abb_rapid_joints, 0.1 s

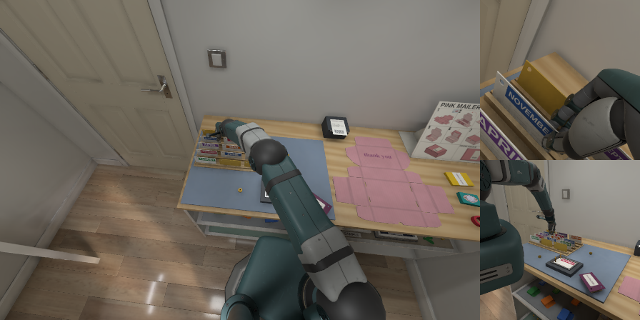R joints -50 77 51 13 19, 538 600 71, -11 17 -98, 83 56 0, 0, tips 15 39 125, 21 55 126, 4 52 125. Torso joints 756. Base. Head 26 57. Camera 3 204 875, 48 24 -84, 44 -90 0
MoveAbsJ [-49.5,76.8,51.4,13.0,19.3], vmax, fine, tool0;
g_MoveTo 0.0;
Set_thumb [15.4,39.1,124.9];
Set_index [21.4,55.0,126.2];
Set_middle [4.1,52.1,125.5];
Set_torso [756.5];
Set_base [0.0,0.0,0.0];
Set_head [26.1,57.3];

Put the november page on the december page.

MoveAbsJ [-49.6,74.0,53.8,13.4,19.3], vmax, fine, tool0;
Set_thumb [16.4,50.1,119.9];
Set_index [20.4,46.0,122.2];
Set_middle [4.1,50.1,123.5];
Set_base [-0.1,0.0,0.0];
Set_head [26.0,57.3];
